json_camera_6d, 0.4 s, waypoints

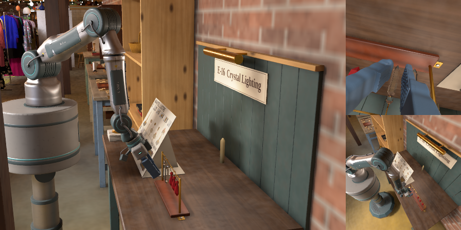R -67 229 1582, 52 81 28, -13 -25 96, 20. Base. Camera 681, 0 -97 -24
{"arm": {"position": [-0.067, 0.229, 1.582], "rotation": [-0.846, 0.533, 0.021, -0.130, -0.245, 0.961], "gripper": 0.020}, "base": [0.000, 0.000, 0.000]}

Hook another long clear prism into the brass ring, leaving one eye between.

{"arm": {"position": [-0.029, 0.240, 1.588], "rotation": [-0.845, 0.534, 0.015, -0.138, -0.245, 0.960], "gripper": 0.020}, "base": [0.000, 0.000, 0.000]}
